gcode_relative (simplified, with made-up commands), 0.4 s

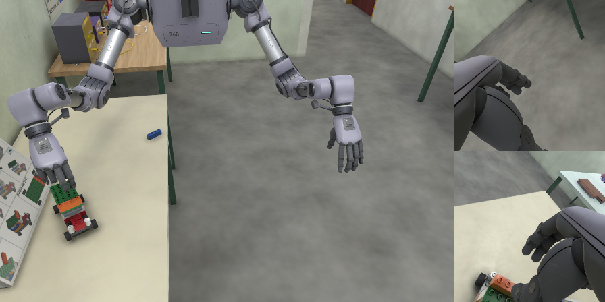R 648 -390 191, 3 4 -100, 90 43 4, 39, tips 15 20 125, 23 74 125, 5 74 125, -11 40 66, -27 37 59. L 593 424 134, 0 0 -100, -100 0 0, 96, tips 15 12 123, 26 -105 124, 5 -106 125, -16 -106 122, -40 -102 103. Base. Camera 1396 -45 846, -77 11 -62, 14 99 0

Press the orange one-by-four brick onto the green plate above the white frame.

T1 G91 G1 X-46.2 Y27.8 Z24.7 A0.0 B0.0 C0.0 S73.5
T1 M100 (thumb) 0.0 -14.6 0.1
T1 M100 (index) 1.3 14.4 0.1
T1 M100 (middle) 0.0 14.4 0.1
